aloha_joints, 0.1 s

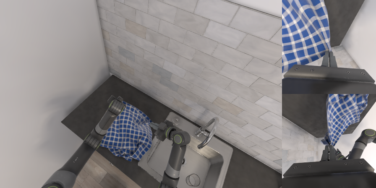R joints 64 0 70 57 -94 -42, 658 69 439, 11 82 -56, -99 14 0, 2. L joints 53 21 91 -9 -112 -6, 680 365 403, 49 45 -75, -12 88 45, 2. Torso joints 760. Camera 313 -25 1267, 49 28 -83, 56 -83 6
[0.917, 0.373, 1.584, -0.151, -1.953, -0.109, 0.02, 1.121, -0.007, 1.225, 1.000, -1.645, -0.730, 0.02, 0.760]

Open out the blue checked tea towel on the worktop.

[0.906, 0.467, 1.695, -0.032, -1.943, -0.058, 0.02, 1.135, -0.012, 1.259, 1.023, -1.650, -0.690, 0.00, 0.760]
